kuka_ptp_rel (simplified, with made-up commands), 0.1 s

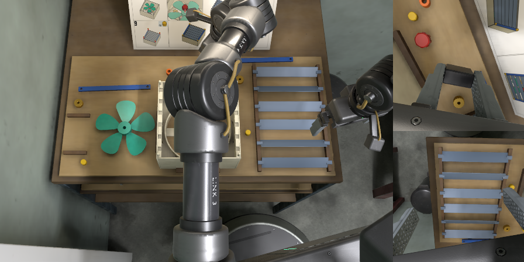R joints 151 17 -121 132 -43 36 -155, 355 -127 256, 0 0 -100, 0 100 0, 110. L joints 111 -9 -131 55 -67 30 14, 667 75 126, 16 13 -98, 64 -77 0, 35. Torso joints 725. Base. Camera 168 260 1045, 30 -9 -95, -25 -97 1

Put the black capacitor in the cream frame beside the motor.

L: PTP_REL {A1 2.79, A2 3.39, A3 1.94, A4 6.63, A5 0.20, A6 -1.18, A7 -1.83}
L: GRIP(0.0)
